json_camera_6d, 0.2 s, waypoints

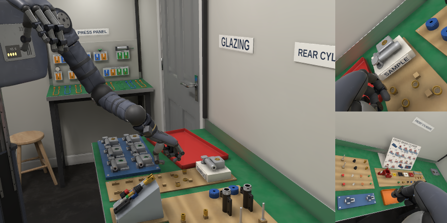R -278 -145 747, 3 96 27, 90 9 -43, 96, tips 15 -12 123, 21 106 124, 4 106 125, -13 107 122, -28 104 102. L 4 191 1214, 5 96 28, -96 12 -25, 16, tips 17 -25 107, 17 -69 108, 6 -44 74, -10 -40 66, -21 -39 59. Base. Camera 566, -3 -96 -27
{"right": {"position": [-0.278, -0.145, 0.747], "rotation": [0.442, -0.259, 0.859, 0.896, 0.091, -0.434], "gripper": 0.096, "thumb": [0.015, -0.012, 0.123], "index": [0.021, 0.106, 0.124], "middle": [0.004, 0.106, 0.125], "ring": [-0.013, 0.107, 0.122], "little": [-0.028, 0.104, 0.102]}, "left": {"position": [0.004, 0.191, 1.214], "rotation": [0.272, 0.258, -0.927, -0.961, 0.122, -0.249], "gripper": 0.016, "thumb": [0.017, -0.025, 0.107], "index": [0.017, -0.069, 0.108], "middle": [0.006, -0.044, 0.074], "ring": [-0.010, -0.040, 0.066], "little": [-0.021, -0.039, 0.059]}, "base": [0.000, 0.000, 0.000]}

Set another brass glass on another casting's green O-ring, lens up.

{"right": {"position": [-0.278, -0.145, 0.747], "rotation": [0.442, -0.260, 0.858, 0.896, 0.092, -0.434], "gripper": 0.096, "thumb": [0.015, -0.012, 0.123], "index": [0.021, 0.106, 0.124], "middle": [0.004, 0.106, 0.125], "ring": [-0.013, 0.107, 0.122], "little": [-0.028, 0.104, 0.102]}, "left": {"position": [0.025, 0.218, 1.174], "rotation": [0.272, 0.253, -0.928, -0.961, 0.125, -0.247], "gripper": 0.017, "thumb": [0.017, -0.024, 0.106], "index": [0.017, -0.069, 0.108], "middle": [0.006, -0.044, 0.074], "ring": [-0.010, -0.040, 0.066], "little": [-0.021, -0.039, 0.059]}, "base": [0.000, 0.000, 0.000]}
